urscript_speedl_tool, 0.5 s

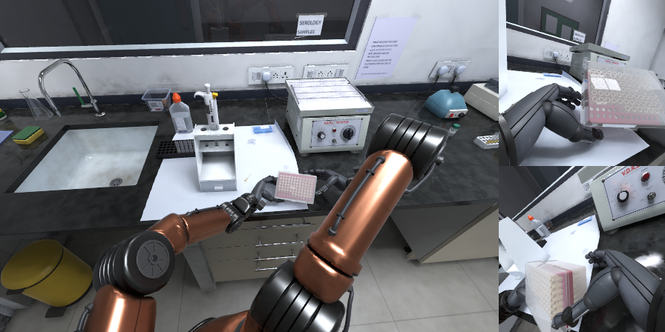R 204 555 480, -95 27 -13, -6 26 96, 81, tips 12 -21 97, 18 99 98, 4 100 100, -10 100 97. L 106 590 475, 90 40 17, 8 23 -97, 61, tips 13 -3 104, 17 -77 105, 4 -75 105, -11 -76 102. Camera 613, 0 70 71, 100 0 0

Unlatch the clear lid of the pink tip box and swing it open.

speedl(in_tool([0.001, 0.000, 0.004, 0.01, 0.00, 0.02]), a=5) # right
rq_move(0) # right
set_thumb([0.002, 0.001, 0.002]) # right
set_index([0.000, 0.000, 0.000]) # right
set_middle([0.000, 0.000, 0.000]) # right
set_ring([0.000, 0.000, 0.000]) # right
speedl(in_tool([0.000, 0.000, 0.000, 0.00, 0.00, 0.00]), a=5) # left
rq_move(66) # left
set_thumb([0.000, 0.000, 0.000]) # left
set_index([0.000, 0.000, 0.000]) # left
set_middle([0.000, 0.000, 0.000]) # left
set_ring([0.000, 0.000, 0.000]) # left
